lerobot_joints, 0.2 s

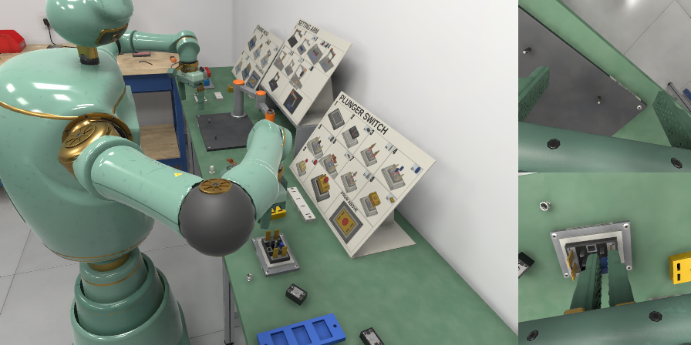R joints 121 66 -116 129 124 -96 88, 377 -282 1002, 0 1 -100, -1 100 1, 9. L joints 129 87 -117 125 -123 113 -158, 358 401 1027, 1 0 -100, -38 93 -1, 110. Torso joints 327. Base. Camera 130 -827 1537, 32 77 -56, 93 -36 4
{"right_j1.pos": 120.9, "right_j2.pos": 66.1, "right_j3.pos": -116.2, "right_j4.pos": 128.6, "right_j5.pos": 124.0, "right_j6.pos": -96.0, "right_j7.pos": 88.3, "right_grip.pos": 8, "left_j1.pos": 129.1, "left_j2.pos": 87.1, "left_j3.pos": -116.8, "left_j4.pos": 124.6, "left_j5.pos": -123.4, "left_j6.pos": 113.1, "left_j7.pos": -157.8, "left_grip.pos": 100, "t1.pos": 327.3, "forward.pos": 0.0, "left.pos": 0.0, "turn_left.pos": 0.0}

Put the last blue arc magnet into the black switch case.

{"right_j1.pos": 119.5, "right_j2.pos": 68.2, "right_j3.pos": -117.2, "right_j4.pos": 126.9, "right_j5.pos": 121.5, "right_j6.pos": -95.6, "right_j7.pos": 89.4, "right_grip.pos": 0, "left_j1.pos": 129.0, "left_j2.pos": 87.0, "left_j3.pos": -116.9, "left_j4.pos": 124.5, "left_j5.pos": -123.5, "left_j6.pos": 113.1, "left_j7.pos": -157.9, "left_grip.pos": 100, "t1.pos": 327.3, "forward.pos": 0.0, "left.pos": 0.0, "turn_left.pos": 0.0}
